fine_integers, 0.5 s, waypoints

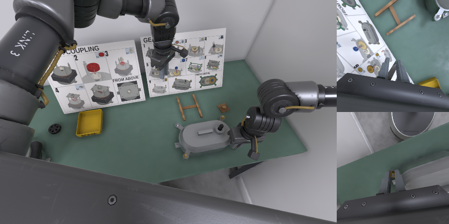R 396 -215 74, 0 0 -100, -24 97 0, 12. L 627 132 182, 0 0 -100, -93 37 0, 20. Base. Head 11 57. Camera 119 14 678, 53 10 -84, 19 -98 0
39591,-21461,7434,-3833,31167,-14,1232,62702,13201,18218,17663,-25942,-6,1969,0,0,0,1898,9984

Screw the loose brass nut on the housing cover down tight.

39505,-21601,7533,-4106,31128,-106,2732,62669,13149,18245,17670,-25955,1,1969,-2,0,1,1891,9984
